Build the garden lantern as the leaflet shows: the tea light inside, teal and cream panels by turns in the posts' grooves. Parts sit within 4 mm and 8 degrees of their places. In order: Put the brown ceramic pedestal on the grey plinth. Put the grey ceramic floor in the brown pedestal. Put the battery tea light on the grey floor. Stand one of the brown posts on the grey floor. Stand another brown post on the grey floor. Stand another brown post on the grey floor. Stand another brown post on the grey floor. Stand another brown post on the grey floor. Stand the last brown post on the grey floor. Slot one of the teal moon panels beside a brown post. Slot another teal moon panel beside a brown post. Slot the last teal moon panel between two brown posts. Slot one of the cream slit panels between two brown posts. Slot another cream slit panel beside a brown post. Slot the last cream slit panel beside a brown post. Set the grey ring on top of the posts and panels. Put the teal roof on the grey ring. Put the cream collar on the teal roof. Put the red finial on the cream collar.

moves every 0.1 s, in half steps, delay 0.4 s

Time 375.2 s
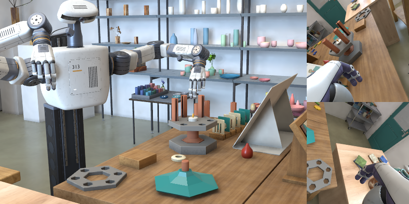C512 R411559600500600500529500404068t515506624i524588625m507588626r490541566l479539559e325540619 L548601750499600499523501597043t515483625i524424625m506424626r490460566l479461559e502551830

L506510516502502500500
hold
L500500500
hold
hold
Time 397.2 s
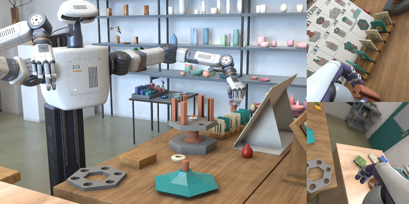C512 R411559601500600500529500404068t515506624i524588625m507588626r490541566l479539559e325540619 L598615766500600500468500595025t515474625i524434626m507434625r490460566l479461560e519555817

Lt502485496i499504498m500506498r500500497l501500497
Lt501489498i499504499m500504499l501500497
Lt501490498i499505499m500505499r500500497l501500497
Lr500500497
L499492498r500500497l500500498
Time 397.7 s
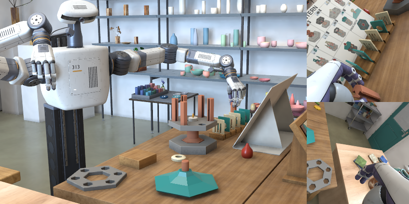C512 R411559600500600500529500404068t515506624i524588625m507588626r490541566l479539559e325540619 L598615765500600500468500595022t515473624i524436625m506436625r490460565l479461559e519555817

L497478495r500500497l500500498
L492458482500498498500
L483440461500496498500r500499497l500499498
L473426442500494500500
L466420428500492500500t502488497i499506498m499506497l500499498
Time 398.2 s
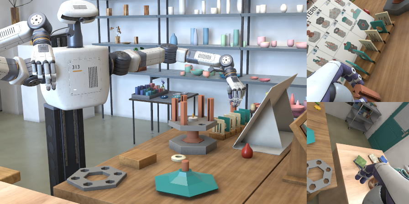C512 R411559601500600500529500404068t515506624i524588625m507588626r490541566l479539559e325540619 L598615765500600501468499595021t515472624i524436625m507436625r490460561l479461555e519555817

L463420417498488500500t502487496i499507498m499507497r499499499
L460424412498486500500t502486496r499499499l500499499
L457430409500486502500
L456436404500484502500r500499499l500499499
L455444400500484502500
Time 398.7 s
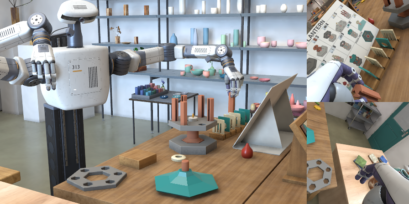C512 R411559601500600500529500404068t515506624i524588625m507588626r490541566l479539559e325540619 L593599753501600501463499593021t515472624i524436625m506436625r491459557l479460552e517553819

L455448398498482500500
L453452398500482500500
L451452397500482500500
Re500500500 L452452395500482500500e552522416
L453452398498482500500e548514407
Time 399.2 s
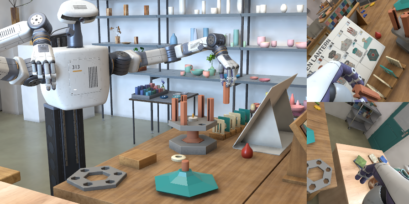C512 R411559601500600500529500404068t515506624i524588625m507588626r490541566l479539559e325540619 L582583729500600501452500588021t516472624i524436625m506436625r490458556l478458551e522555814

L453450398498484500500e547508396
L453454398500484502500e543504385
L454454396500484500500
L452456395500482500500
L450460393500482500500
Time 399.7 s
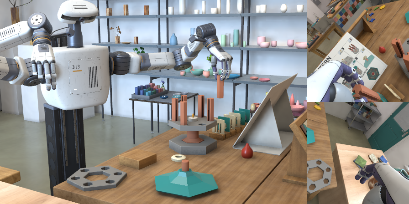C512 R411559600500600500529500404068t515506624i524588625m507588626r490541566l479539559e325540619 L571571704501600500439501579021t516472624i524436625m506436625r490458556l478458551e534561795

L450468393500484500500
L449480390500484500500
L449492390500484500500
L452512395500484500500e486488400
L457536407500486500500e484500422
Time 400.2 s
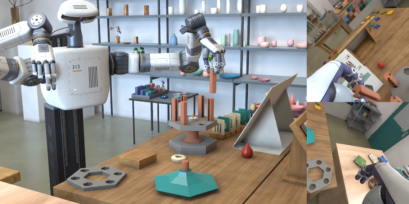C512 R411559600500600500529500404068t515506624i524588625m507588626r490541566l479539559e325540619 L559560678500600500428500569021t516472624i524436625m506436625r490458556l478458551e542560766

L467564426500486500500
L478584449498490500500
L488586472498492500500
L495578488
L497560497500496500500
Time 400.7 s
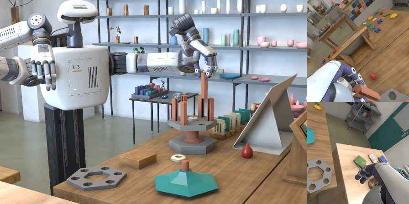C512 R411559600500600500529500404068t515506624i524588625m507588626r490541566l479539559e325540619 L547563652500600500419500559021t516472624i524436625m506436625r490458556l478458551e540557739

L498544500
L500528500
hold
hold
hold
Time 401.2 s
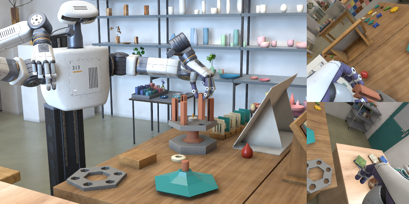C512 R411559601500600500529500404068t515506624i524588625m507588626r490541566l479539559e325540619 L545581647500600500416500554021t516472624i524436625m506436625r490458556l478458551e539566735

Lt500487496r500499500
hold
L500502500
L500504500500504500500
L500508500
L500510500
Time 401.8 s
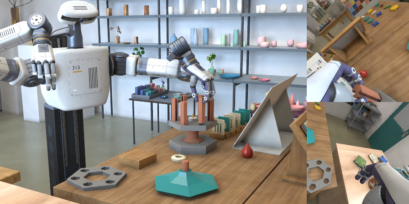C512 R411559600500600500529500404068t515506624i524588625m507588626r490541566l479539559e325540619 L545584647500600500416500554021t516472624i524436625m506436625r490458556l478458551e539568736

L500512500
L500512500
L500512500
L500516500
L500500500500500500500
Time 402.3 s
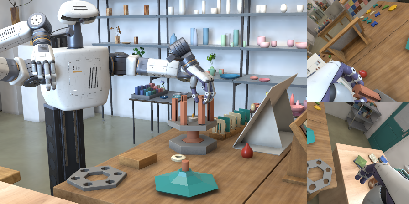C512 R411559600500600500529500404068t515506624i524588625m507588626r490541566l479539559e325540619 L545585647500600500417500556021t515472624i524436625m506436625r490457556l478458551e539569737

hold
hold
hold
hold
Lt502487497i498507498m500508497
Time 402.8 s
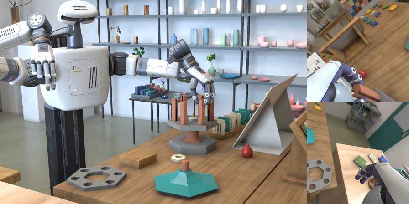C512 R411559601500600500529500404068t515506624i524588625m507588626r490541566l479539559e325540619 L545586647501600499417501555020t515472624i524436625m506436625r490457556l478458551e539569737

hold
L500496498
L500488500
L500486500
hold
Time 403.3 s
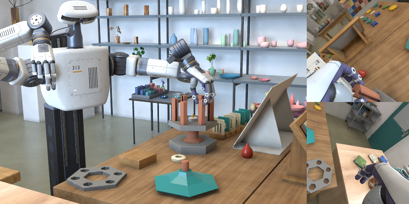C512 R411559601500600500529500404068t515506624i524588625m507588626r490541566l479539559e325540619 L545586647501600499417501555021t515472624i524436625m506436625r490457556l478458551e539569737

L500496500
L500498500
hold
hold
L500502500
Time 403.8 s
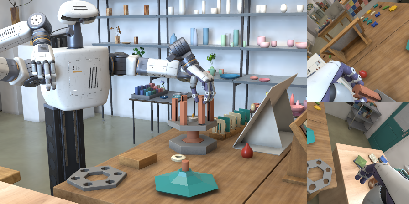C512 R411559601500600500529500404068t515506624i524588625m507588626r490541566l479539559e325540619 L545585647501600499417501555021t515472624i523436625m506436625r490457556l478458551e539569737

L498506500500502498500
L500510500
L500510500
L500512500
L498512500
L500512500
L500510500
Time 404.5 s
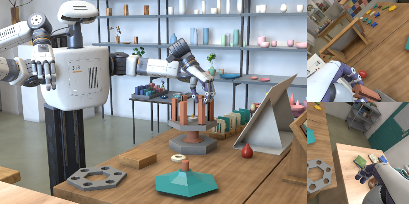C512 R411559600500600500529500404068t515506624i524588625m507588626r490541566l479539559e325540619 L545585647501600500417501556021t515472624i523436625m506436625r490457556l478458551e539569737

hold
hold
Lt501488497m500506497
L500500500t500495499i500503499m500503499
L500496500t500501500i500499500m500499500
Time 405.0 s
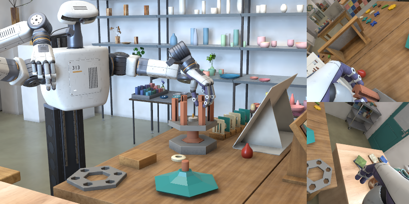C512 R411559600500600500529500404068t515506624i524588625m507588626r490541566l479539559e325540619 L545588647501600500417501556021t515472624i523436625m506436625r490457556l478458551e539571737

L500490500t500503500i500497500m500497500
L500478500t500504500i500495500m500495500
L501466504498502500500t500507500i500491500m500491500r500502502l500501501
L509458521498510500500t500505500r500501504l501502505
L522456543500518500500r500503505l500502504
L533466560500530500500i500499500r500501506l500500504
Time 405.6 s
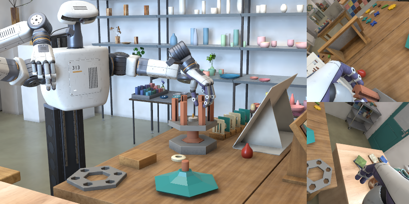C512 R411559600500600500529500404068t515506624i524588625m507588626r490541566l479539559e325540619 L545588647501600500417501556024t515474624i523435625m506435625r490457556l478458551e539570737

L537480565500538500500l500501504
L534494562500542500500r500499503l501501504
L532498555500542502500r500500502
L528500552500542502500r500500502e501496568
L529504550502542500500l500500501
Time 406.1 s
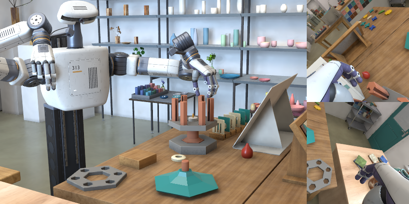C512 R411559600500600500529500404068t515506624i524588625m507588626r490541566l479539559e325540619 L549579653502600499424502565039t515480624i523426625m506426625r490460562l478460555e541567744

L528510552500542500500
L527518550500542500500
L525524548500542500500
L524530543500542500500
L523534541500542500500
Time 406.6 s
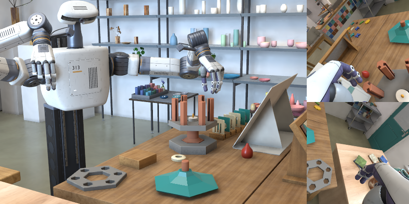C512 R411559600500600500529500404068t515506624i524588625m507588626r490541566l479539559e325540619 L556578668501600499452501588039t515480624i523426625m506426625r490460566l479461559e542568763

L523538541500542500500
L521540538502542500500
L521540538502542500500
L520540536500542500500
L520542536500544500500
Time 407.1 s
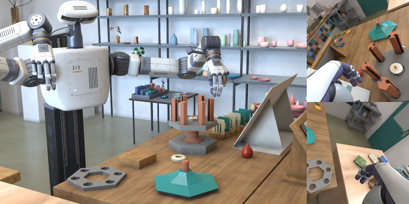C512 R411559600500600500529500404068t515506624i524588625m507588626r490541566l479539559e325540619 L562584679500600499487501599039t515480624i523426625m506426625r490460566l479461560e540570775

L520542536500544498500
L520542536500542498500
L523546541500542500500
L524548543502542500500
L524550545502536500500
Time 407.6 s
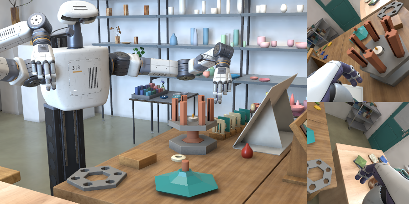C512 R411559600500600500529500404068t515506624i524588625m507588626r490541566l479539559e325540619 L568594689500600499523501597039t515480624i523426625m506426625r490460566l479461560e539573779

L523546541500530498500
L518538533500520498500
L513526524500512500500
L507516514
hold
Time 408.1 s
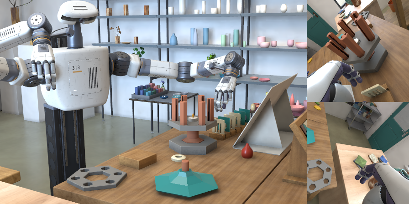C512 R411559600500600500529500404068t515506624i524588625m507588626r490541566l479539559e325540619 L573605699500600499555501584039t515480624i523426625m506426625r490460566l479461560e539576777

hold
hold
L500510500502500499500t500495500i500505500m500504500
L502520500
L502528500i500505500m500504500e500500502
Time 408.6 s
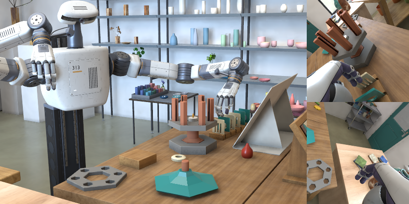C512 R411559600500600500529500404068t515506624i524588625m507588626r490541566l479539559e325540619 L576612704500600499563501578039t515480624i523426625m506426625r490460566l479461560e539577777

L502528500t500497500i500505500m501504500
L500522500t500497500i500505500m501504500
L500516500t500497500i500505500m500504500
L500508500t500497500i500505500m500505500
Lt500496500i500505500m500505500
Li500505500m500505500
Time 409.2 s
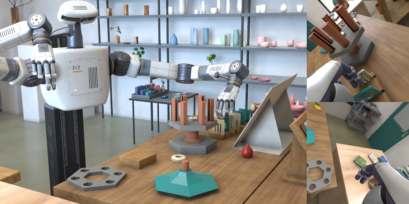C512 R411559600500600500529500404068t515506624i524588625m507588626r490541566l479539559e325540619 L576616704500600500563500578029t515476624i523432625m506431625r490460566l479461560e538578777

Lt500496500i500505500m500505500
Lt500496500i500505500m500505500
Lt500496500i500506500m500505500
Lt500496500i500506500m500505500
Lt499496500m500505500
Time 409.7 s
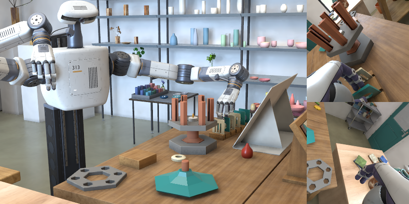C512 R411559600500600500529500404068t515506624i524588625m507588626r490541566l479539559e325540619 L576618704500600500563500578016t515471624i524440626m506438625r490460566l479461560e538578777

Lt499496500i500502499m500505500
Lt500498500i499503499m500500499
Lt501493497i499505498m500501498r500500499l500499499
Lt501489496i498507498m499503498r500500497l501500497
Lt501489496i498507497m499504498
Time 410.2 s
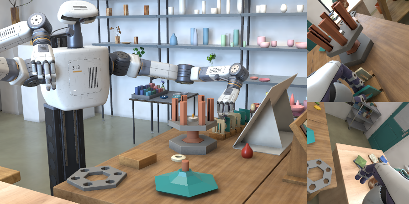C512 R411559600500600500529500404068t515506624i524588625m507588626r490541566l479539559e325540619 L576618704500600500563500578004t515466624i524447626m506446625r490460566l479461560e538578777

Li498508497r500500497l501499497
Lr500500497l501499497
L500492500t501489497
L500478500r500500497l500500498
L500456500
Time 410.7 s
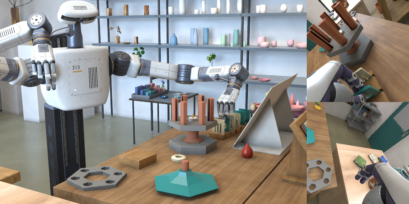C512 R411559600500600500529500404068t515506624i524588625m507588626r490541566l479539559e325540619 L576618704500600500563500578002t515464624i523448626m506447624r490460563l479461557e538578777

L500434500500498498500r500499497l500500498
L498414500500492500500
L499398498500488500500
L496390493500484500500r499499498l500499499
L488388483500480500500
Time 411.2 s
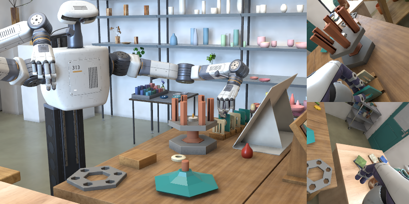C512 R411559600500600500529500404068t515506624i524588625m507588626r490541566l479539559e325540619 L576613704500600500563500578002t515464624i524449626m506447624r491460559l479460554e539577777

L477394468500476502500
L467402452500476502500t502489497r500499499l500499499e508468475
L459414440500476500500
L453422431498476500500
L447434423498476501500
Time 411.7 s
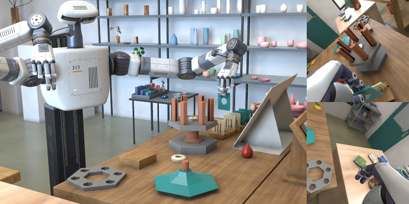C512 R411559601500600500529500404068t515506624i524588625m507588626r490541566l479539559e325540619 L575587702501600500552499585002t515464624i524449626m506447624r490458556l479459552e540571776

L442446420498476501500
L439460415500476500500
L438474410500476500500
L437488406498476500500
L435498405498476501500
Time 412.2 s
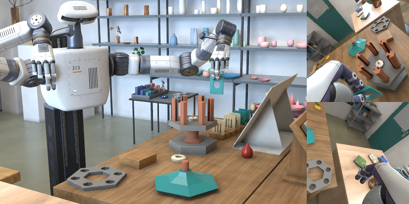C512 R411559601500600500529500404068t515506624i524588625m507588626r490541566l479539559e326540619 L564567686500600499534501594002t515464624i524449626m506446624r490457556l478458551e542564767

L439504413498478501500e497496448
L444508420498482500500e496492451
L453510433498486500500
L459510442
L470510455500496500500
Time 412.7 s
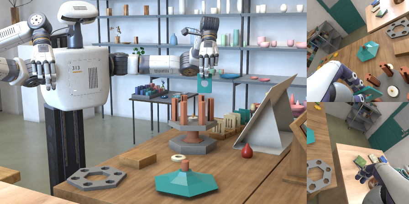C512 R411559600500600500529500404068t515506624i524588625m507588626r490541566l479539559e326540619 L548563663500600499514501599002t515464624i524449626m506446624r490457556l478458551e542563753

L477510468500498500500
L486506480498498500500
hold
Lt503489496m500503499
hold
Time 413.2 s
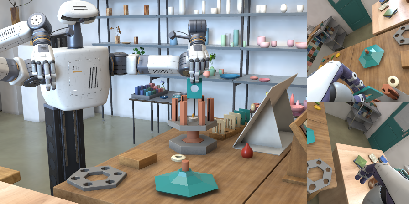C512 R411559600500600500529500404068t515506624i524588625m507588626r490541566l479539559e325540619 L538565648500600499505501600002t515464624i524449626m506446624r490457556l478458551e541562742

hold
hold
L500502502502496500500
L500502502502492500500
L500504502502490500500
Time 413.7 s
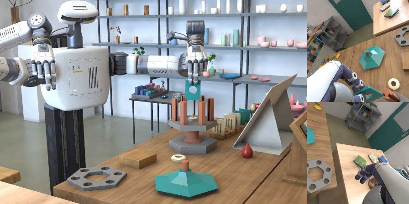C512 R411559601500600500529500404068t515506624i524588625m507588626r490541566l479539559e325540619 L537566647500600498504502600002t515464624i524449626m506446625r490457556l478458551e540562740

L500504502502492499500
L500508502
L502510500500498500500
L502512500
L500512500
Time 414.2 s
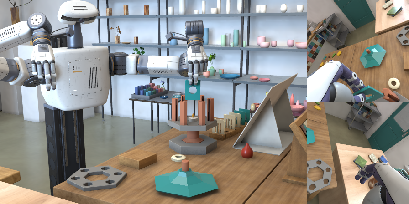C512 R411559600500600500529500404068t515506624i524588625m507588626r490541566l479539559e325540619 L536566647500600499499501600002t515464624i524449626m506446625r490457556l478458551e540562741

L500514500
L500500500
hold
L500500498
hold
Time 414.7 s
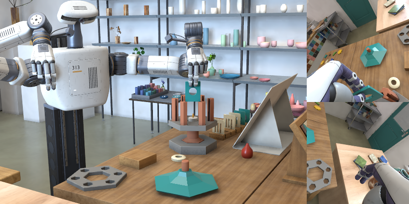C512 R411559601500600500529500404068t515506624i524588625m507588626r490541566l479539559e325540619 L536568647500600498498502600001t515464624i524449626m506446625r490457556l478458551e540563741

hold
hold
L500494500
L500490500
L500490500
Li498508497
